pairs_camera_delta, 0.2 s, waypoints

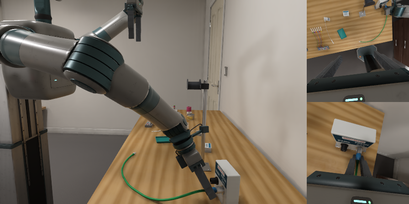R 188 300 712, 47 88 7, 5 5 -100, 17. L -88 -311 1040, 0 98 18, -16 18 -97, 128. Camera 474, 0 -98 -18

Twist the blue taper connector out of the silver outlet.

R: position x=-2 y=+0 z=-2 rotation rx=-13.1 ry=-0.4 rz=-0.5 grip=-17 | L: position x=+0 y=+0 z=+0 rotation rx=+0.0 ry=+0.0 rz=-0.1
